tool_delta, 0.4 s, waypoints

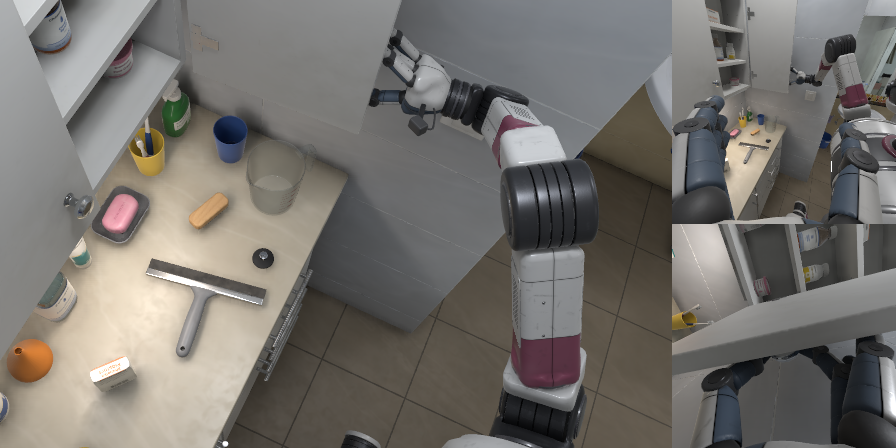R 150 884 648, -96 1 28, 4 -99 16, 28, tips 0 -23 144, 23 86 142, 0 23 147, -23 79 145. L 66 773 -100, 9 7 99, 100 0 -9, 126, tips 0 76 145, 23 -74 147, 0 -74 147, -23 -74 147. Camera 1423, 12 91 39, 99 -13 0

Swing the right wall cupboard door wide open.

R500500500500500501595t500447501i500489504m500543501r500495501 L500500500
